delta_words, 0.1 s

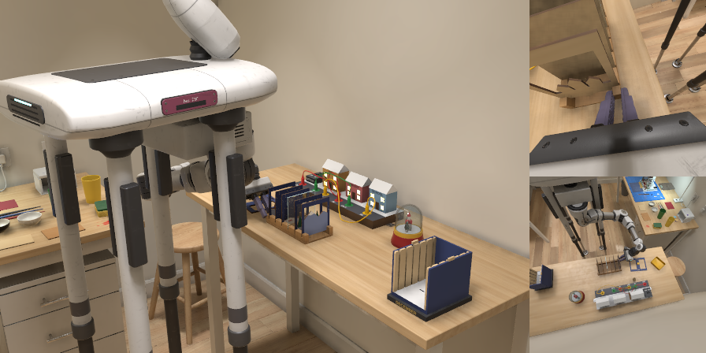R -17 758 1818, 39 70 -60, -84 0 -54, 14. Base. Camera 787, -1 33 95, 100 3 0

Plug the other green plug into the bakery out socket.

R right 0 close 14 B500500500
